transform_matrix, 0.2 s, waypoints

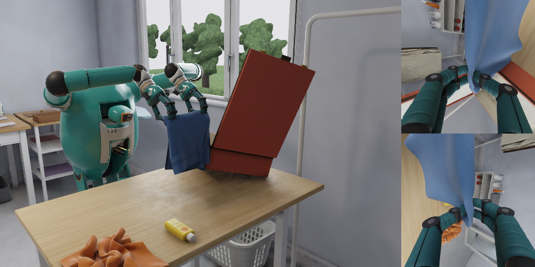R 605 -73 366, 70 5 -71, 71 6 70, 4, tips 0 -9 143, 12 13 146, -12 12 145. L 598 119 365, 70 5 -71, -71 -5 -71, 4, tips 0 16 145, 12 -7 145, -12 -4 146. Base. Camera 1547 -903 624, -66 71 -25, 73 68 -1
right matrix: -0.075 0.710 0.700 0.605 0.997 0.060 0.046 -0.073 -0.010 0.702 -0.712 0.366; gripper: 0.004; thumb: 0.000 -0.009 0.143; index: 0.012 0.013 0.146; middle: -0.012 0.012 0.145
left matrix: 0.074 -0.706 0.704 0.598 -0.997 -0.051 0.054 0.119 -0.003 -0.706 -0.708 0.365; gripper: 0.004; thumb: 0.000 0.016 0.145; index: 0.012 -0.007 0.145; middle: -0.012 -0.004 0.146
base: 0.000 0.000 0.000

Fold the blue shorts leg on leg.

right matrix: -0.075 0.708 0.702 0.608 0.997 0.060 0.045 -0.071 -0.010 0.704 -0.711 0.363; gripper: 0.000; thumb: 0.000 0.012 0.130; index: 0.012 -0.007 0.137; middle: -0.012 -0.005 0.137
left matrix: 0.074 -0.704 0.707 0.601 -0.997 -0.050 0.055 0.121 -0.003 -0.709 -0.705 0.364; gripper: 0.000; thumb: 0.000 -0.010 0.131; index: 0.012 0.009 0.136; middle: -0.012 0.015 0.135
